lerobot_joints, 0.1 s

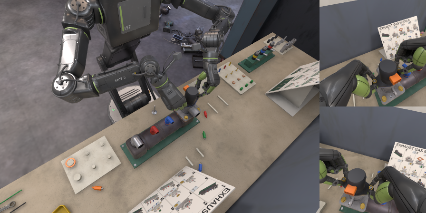R joints 70 37 -68 111 48 -72 83, 522 -43 213, 2 43 -90, 100 -6 -1, 1, tips 15 35 124, 16 59 125, 7 44 69, -10 40 61, -21 40 55. L joints 70 41 -68 110 55 -65 72, 521 59 212, -3 -43 -90, -100 7 0, 2, tips 15 -34 123, 16 -60 125, 7 -43 69, -10 -40 61, -21 -39 55. Torso joints 444. Base. Camera 769 -378 821, -40 35 -85, 58 81 6
{"right_j1.pos": 69.6, "right_j2.pos": 36.5, "right_j3.pos": -67.8, "right_j4.pos": 110.6, "right_j5.pos": 48.2, "right_j6.pos": -72.3, "right_j7.pos": 82.6, "right_grip.pos": 1, "right_thumb_x.pos": 15.3, "right_thumb_y.pos": 35.2, "right_thumb_z.pos": 123.6, "right_index_x.pos": 15.6, "right_index_y.pos": 59.4, "right_index_z.pos": 125.3, "right_middle_x.pos": 6.6, "right_middle_y.pos": 43.7, "right_middle_z.pos": 68.7, "right_ring_x.pos": -9.9, "right_ring_y.pos": 40.0, "right_ring_z.pos": 60.9, "right_little_x.pos": -21.0, "right_little_y.pos": 40.2, "right_little_z.pos": 54.9, "left_j1.pos": 70.1, "left_j2.pos": 41.0, "left_j3.pos": -68.3, "left_j4.pos": 109.6, "left_j5.pos": 55.3, "left_j6.pos": -64.9, "left_j7.pos": 71.8, "left_grip.pos": 2, "left_thumb_x.pos": 15.1, "left_thumb_y.pos": -34.4, "left_thumb_z.pos": 123.4, "left_index_x.pos": 16.0, "left_index_y.pos": -59.5, "left_index_z.pos": 125.2, "left_middle_x.pos": 6.7, "left_middle_y.pos": -43.4, "left_middle_z.pos": 69.4, "left_ring_x.pos": -10.1, "left_ring_y.pos": -39.8, "left_ring_z.pos": 61.2, "left_little_x.pos": -21.3, "left_little_y.pos": -39.4, "left_little_z.pos": 55.4, "t1.pos": 443.9, "forward.pos": 0.0, "left.pos": 0.0, "turn_left.pos": 0.0}

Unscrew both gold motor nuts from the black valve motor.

{"right_j1.pos": 72.2, "right_j2.pos": 39.0, "right_j3.pos": -69.2, "right_j4.pos": 101.8, "right_j5.pos": 69.2, "right_j6.pos": -59.0, "right_j7.pos": 52.2, "right_grip.pos": 0, "right_thumb_x.pos": 15.2, "right_thumb_y.pos": 39.9, "right_thumb_z.pos": 122.4, "right_index_x.pos": 16.8, "right_index_y.pos": 52.2, "right_index_z.pos": 122.9, "right_middle_x.pos": 6.6, "right_middle_y.pos": 43.6, "right_middle_z.pos": 66.6, "right_ring_x.pos": -9.9, "right_ring_y.pos": 40.0, "right_ring_z.pos": 59.8, "right_little_x.pos": -20.7, "right_little_y.pos": 40.4, "right_little_z.pos": 53.6, "left_j1.pos": 69.9, "left_j2.pos": 35.9, "left_j3.pos": -69.4, "left_j4.pos": 114.8, "left_j5.pos": 40.3, "left_j6.pos": -81.8, "left_j7.pos": 98.2, "left_grip.pos": 0, "left_thumb_x.pos": 15.9, "left_thumb_y.pos": -39.5, "left_thumb_z.pos": 121.9, "left_index_x.pos": 16.6, "left_index_y.pos": -53.4, "left_index_z.pos": 123.2, "left_middle_x.pos": 6.7, "left_middle_y.pos": -43.4, "left_middle_z.pos": 66.4, "left_ring_x.pos": -10.2, "left_ring_y.pos": -39.9, "left_ring_z.pos": 59.5, "left_little_x.pos": -20.3, "left_little_y.pos": -40.4, "left_little_z.pos": 53.4, "t1.pos": 443.2, "forward.pos": 0.0, "left.pos": 0.0, "turn_left.pos": 0.0}
